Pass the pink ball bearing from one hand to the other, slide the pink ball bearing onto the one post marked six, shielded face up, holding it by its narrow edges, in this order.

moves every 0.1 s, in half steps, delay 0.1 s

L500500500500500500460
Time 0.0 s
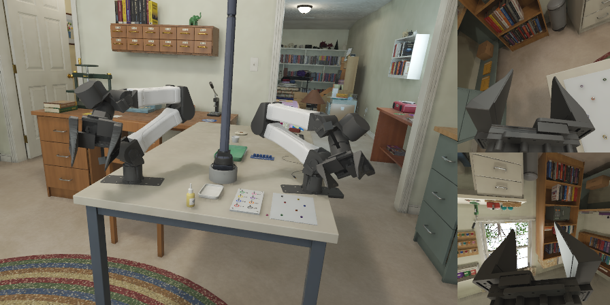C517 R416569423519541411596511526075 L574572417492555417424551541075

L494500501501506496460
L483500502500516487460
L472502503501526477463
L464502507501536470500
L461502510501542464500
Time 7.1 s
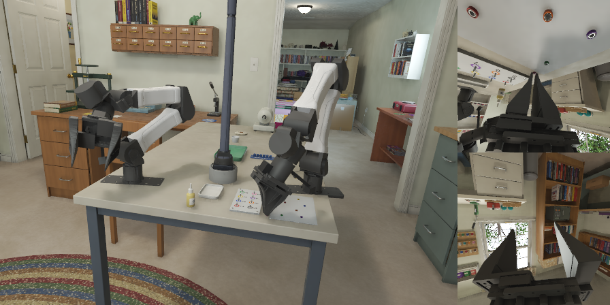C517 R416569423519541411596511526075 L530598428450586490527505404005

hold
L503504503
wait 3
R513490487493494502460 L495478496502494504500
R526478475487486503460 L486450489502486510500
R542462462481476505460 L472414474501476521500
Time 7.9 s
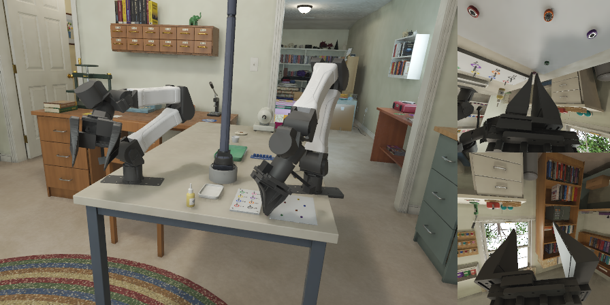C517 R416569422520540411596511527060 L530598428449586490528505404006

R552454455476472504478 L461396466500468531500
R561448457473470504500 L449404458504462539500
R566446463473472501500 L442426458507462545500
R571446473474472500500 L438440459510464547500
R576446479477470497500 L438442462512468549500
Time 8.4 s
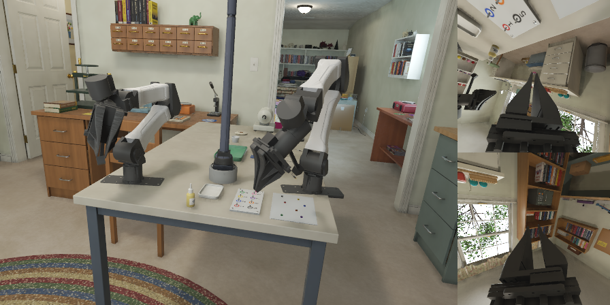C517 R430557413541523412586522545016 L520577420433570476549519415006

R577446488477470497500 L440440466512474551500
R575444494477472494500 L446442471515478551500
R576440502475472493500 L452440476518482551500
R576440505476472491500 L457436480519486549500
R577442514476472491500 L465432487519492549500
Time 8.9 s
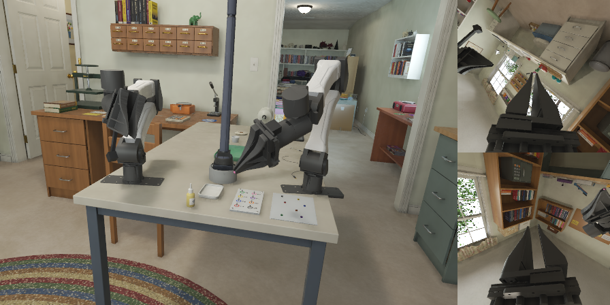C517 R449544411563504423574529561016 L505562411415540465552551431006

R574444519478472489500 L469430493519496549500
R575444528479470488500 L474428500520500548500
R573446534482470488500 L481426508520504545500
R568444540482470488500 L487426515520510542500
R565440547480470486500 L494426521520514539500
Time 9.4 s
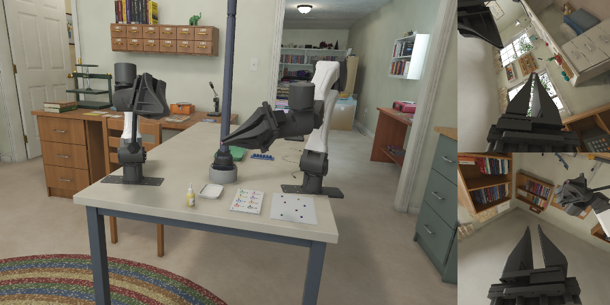C517 R467531417580485442559534573016 L498544410406508466527578443006

R559442551481472485500 L500432528519516536500
R559446554483470483500 L506436533521518535500
R562448553483470483500 L511440540520522532500
R565454547485472483500 L514446543517524527500
R558468530489480488500 L517456542514524521500
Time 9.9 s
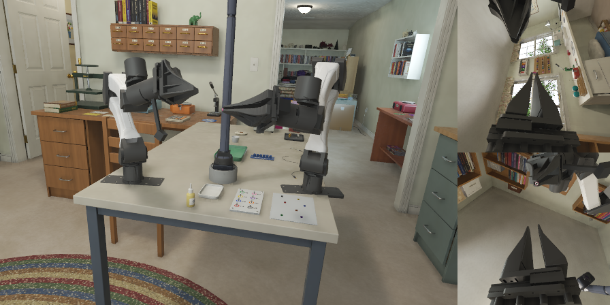C517 R483518429589467468543538582016 L498526417404481478492590456006

R548482511494488492500 L518468538512520517500
R537494496 L514478530511516512500
R528500492498498499500 L511486524508514506500
R518498494 L507490516505510504500
R513494497 L507494511505508504500
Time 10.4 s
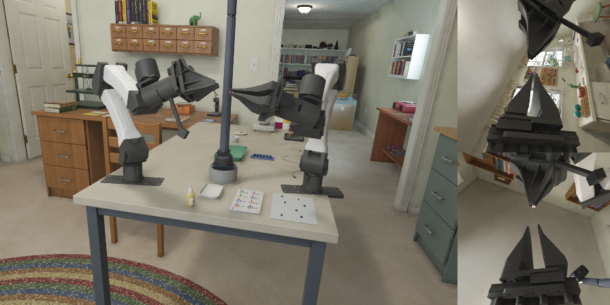C517 R494515432590461479537539584016 L502517425405469492473591467006

hold
hold
hold
R510496500499502502500
R523500501499502504500
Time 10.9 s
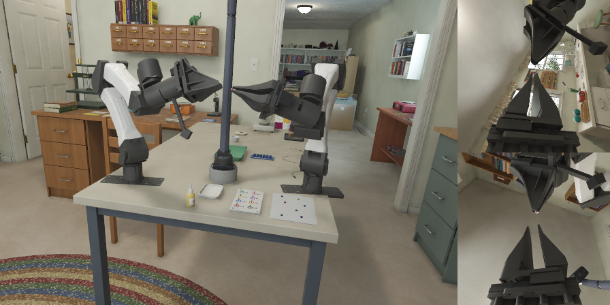C517 R495515432590461479537540584016 L502516426406467494470591470006

R527502502499502504500 L502504501
R524504499499504504500
R517502498
R514498496
R509498495500500500500
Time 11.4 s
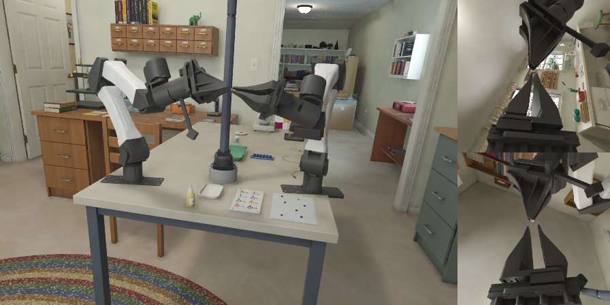C517 R500516432591464477537541583016 L502516427406467494470591470006

hold
R504496498
R503494500
hold
hold
R497494500502498501500
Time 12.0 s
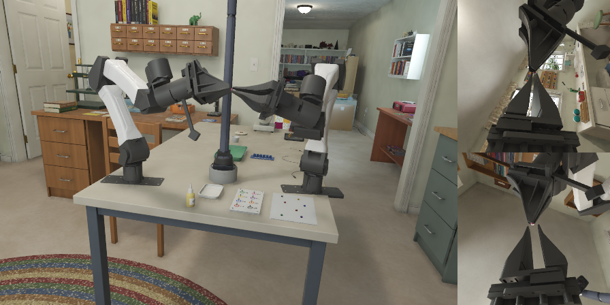C517 R502517431591465477537541583016 L502516427406467494470591470006

R496492499505496504500
R497492500505496504500
R498494499503498503500
hold
hold
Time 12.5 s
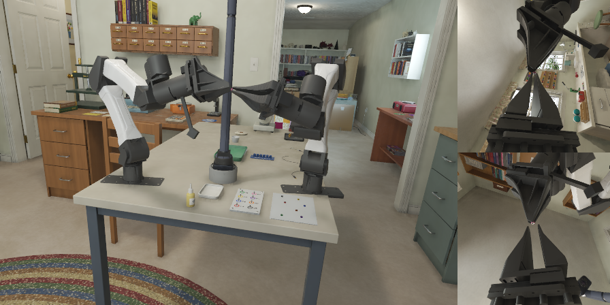C517 R501516431592468478534540585016 L502516427406467494470591470006

hold
R503502500
R504508498
R504510495
R504510498
R501506498502500501500
R501504498
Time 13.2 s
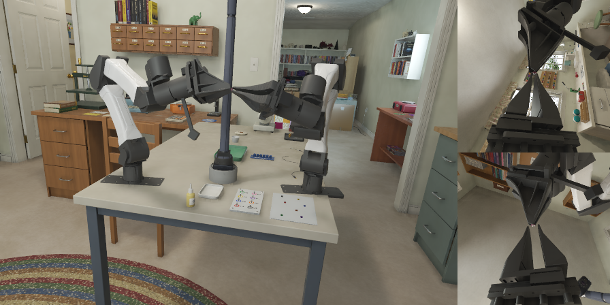C517 R502517431592467478534540585016 L502516427406467494471591470006

hold
hold
R497496500
R494490501
R496488502
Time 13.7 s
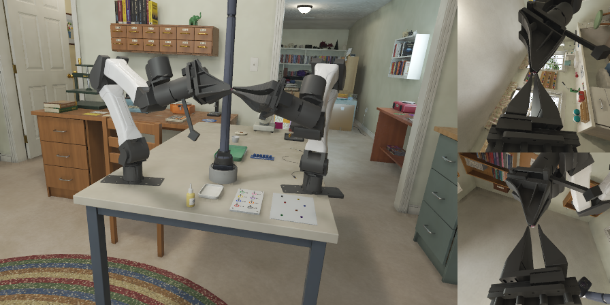C517 R502517431592468478534539585016 L502516427406467494471591470006

hold
hold
hold
R501504498
R504510498
hold
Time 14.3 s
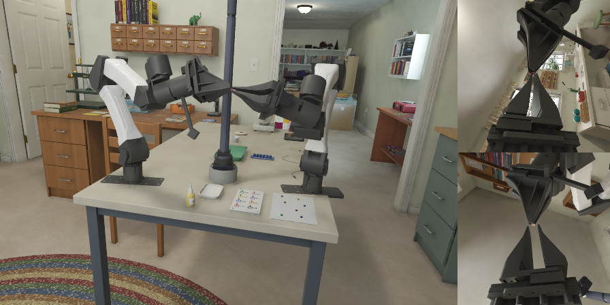C517 R502517431592468478534540585016 L502516427406467494471591470006

R503508497
hold
hold
R500502500500500500497
R500500500500500500496
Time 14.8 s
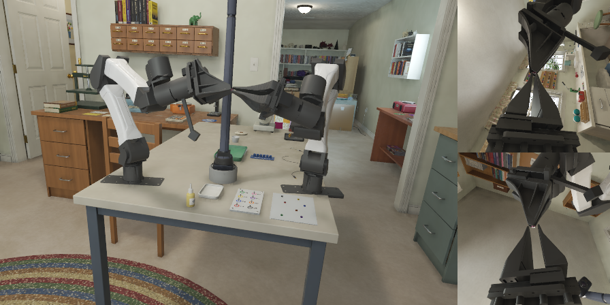C517 R502517430592468478534540585016 L502516427406467494471591470006

hold
R502500501500500500497
hold
R500500500500500500497
hold
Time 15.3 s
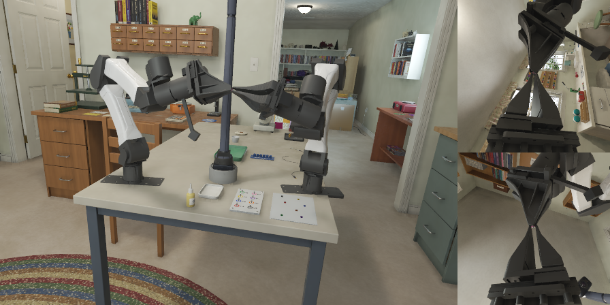C517 R502517430592467478534539585006 L502516427406467494471591470006

hold
L500502500500500500524
hold
R500500500500500500508
hold
hold
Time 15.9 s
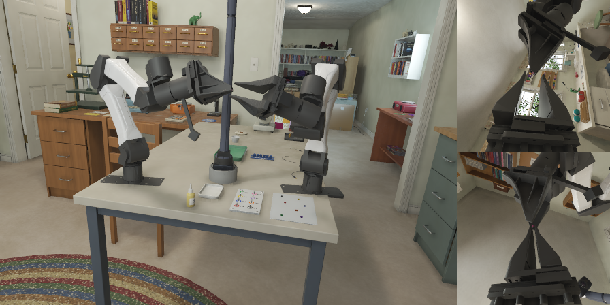C517 R502517430592467478534539585006 L502516427406467494470591470030

hold
L503502500
L505502497
R510510498507500504500 L514508486504500498500
R526526490520500511500 L528520469514500496500
R544548484532500521500 L542528442521492494500
R558570483543502530500 L554530415522480492500
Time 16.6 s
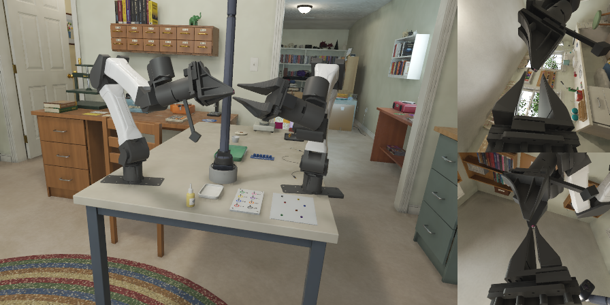C517 R504520430593472477533536587006 L505517424405469493472592473030

R564586491548502536500 L553520401514466493500
R564596501550504540500 L543504400502456491500
R558602511547506544500 L536498403493450489500
R550608520543506548500 L537498407490448484500
R541610529539506553500 L546506411491446477500
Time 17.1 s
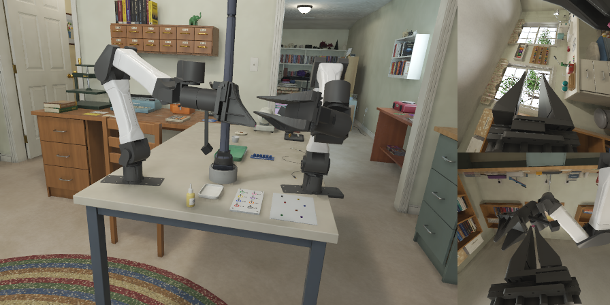C517 R519541429595512471528510595006 L516522401410477463486596475030

R531610535535508555500 L554512421493448471500
R517604545530508555500 L561522431494450467500
R505600551526506560500 L569530440498452462500
R496588549520506555500 L578536452501454457500
R492576538515504545500 L583538465502458453500
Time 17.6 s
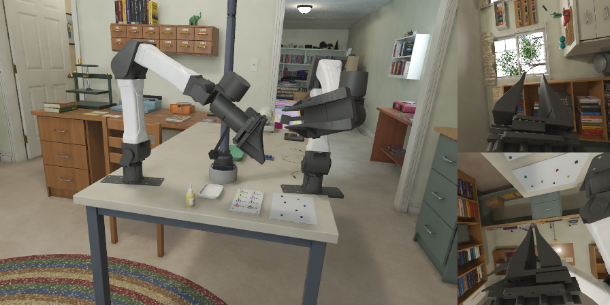C517 R525567438575562476532499595006 L530527382431495428523593472030

R491562526509502533500 L586544480505462450500
R494550513508502522500 L589548495510466446500
R495538506504500514500 L590548509514470445500
R499530504504500508500 L595546523517474441500
R502520501 L595546539522478441500
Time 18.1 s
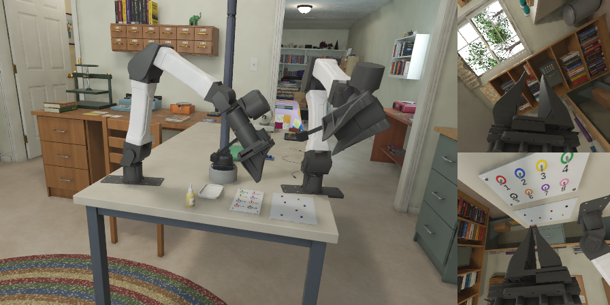C517 R523582443555581480534500594006 L551539378461525411567574492030

R500512500500500503500 L594544556525482441500
L591538572528488443500
L589532583531492443500
R500504500502500501500 L581524584532496448500
L569518583531500456500
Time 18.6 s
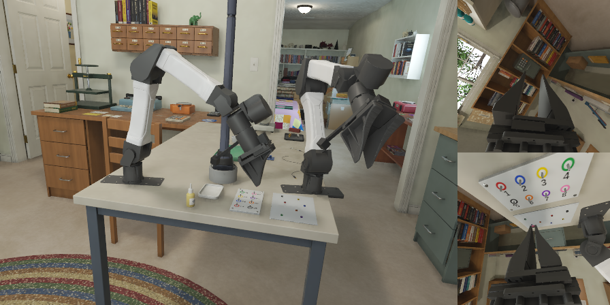C517 R523584443554582480534500594006 L573550393494556418594532515030

L556510571526502465500
L538504557521502474500
L524500537514502483500
L510500519
L505498507
